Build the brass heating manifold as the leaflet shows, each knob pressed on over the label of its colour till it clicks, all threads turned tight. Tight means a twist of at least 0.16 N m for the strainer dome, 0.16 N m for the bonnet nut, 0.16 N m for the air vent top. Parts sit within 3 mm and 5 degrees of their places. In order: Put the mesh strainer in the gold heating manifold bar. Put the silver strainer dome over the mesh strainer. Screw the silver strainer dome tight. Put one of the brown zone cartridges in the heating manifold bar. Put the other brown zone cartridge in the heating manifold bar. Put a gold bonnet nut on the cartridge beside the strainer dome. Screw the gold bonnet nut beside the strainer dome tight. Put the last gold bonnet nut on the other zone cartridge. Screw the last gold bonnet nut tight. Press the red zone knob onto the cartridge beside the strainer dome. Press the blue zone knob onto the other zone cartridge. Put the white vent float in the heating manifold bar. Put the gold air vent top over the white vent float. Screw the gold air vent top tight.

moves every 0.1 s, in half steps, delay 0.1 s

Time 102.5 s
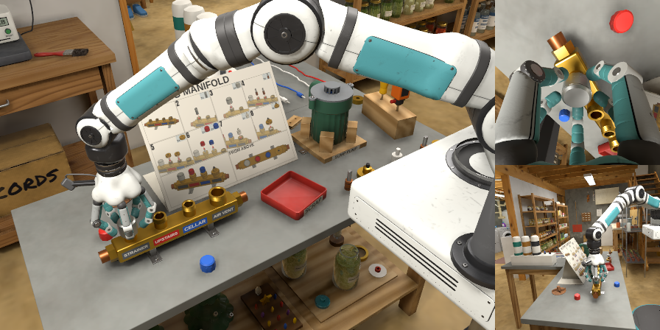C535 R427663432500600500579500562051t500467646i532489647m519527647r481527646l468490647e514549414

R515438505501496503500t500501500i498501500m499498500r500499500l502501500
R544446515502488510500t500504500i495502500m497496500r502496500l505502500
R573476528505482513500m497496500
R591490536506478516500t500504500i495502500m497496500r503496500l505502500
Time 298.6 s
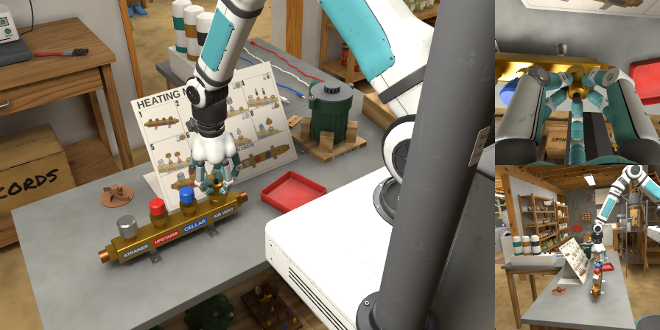C535 R475661461500600500599500486033t500475646i523493646m514519646r485520646l477492646e517515419

R502498501500394500500
R502498501500394500500
R504498500500394500500
R504498500500394500500
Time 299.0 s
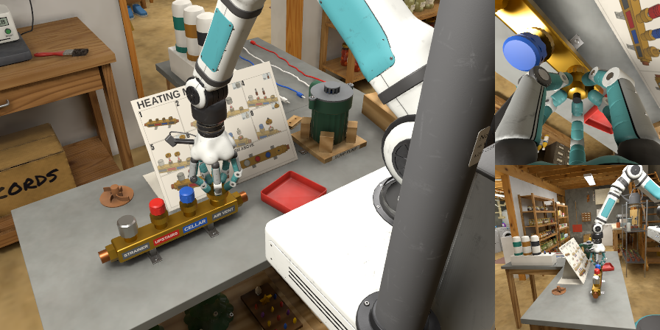C535 R475661461500600500579499561033t500476646i523492646m514520647r485520647l477492646e517515418

R503498499500394500500
R503498499498394499500
R503498499498394499500
R502498501499394502500
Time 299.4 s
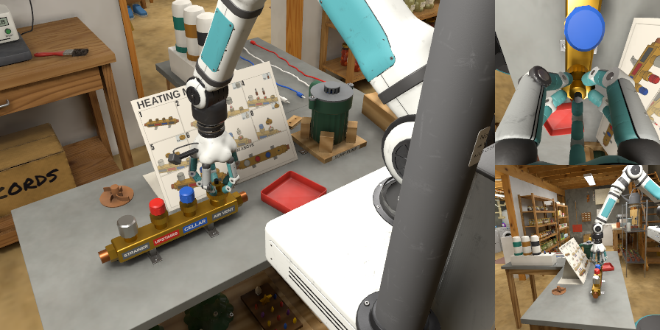C535 R475661461501600500513500599033t500476646i523492646m514520647r485520647l477493646e517515419

R503498499499394502500
R503498499500394500500
R503498499500394500500
R502498501500394500500
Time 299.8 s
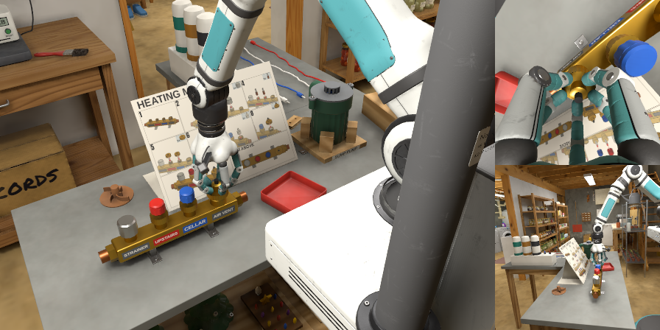C535 R475661461500600500438500579033t500476646i523492646m514520647r485520647l477493646e517515419

R502498501500394500500
R503498499500394500500
R503498499500394500500
R503498499500394500500
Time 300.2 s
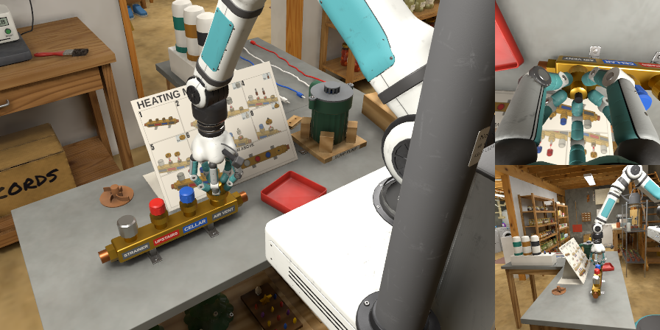C535 R475661461500600500401500511033t500476646i523492646m514520647r485520647l477493646e517515419

R503498499500394500500
R503498499500394500500
R503498499500394500500
R503498499500394500500
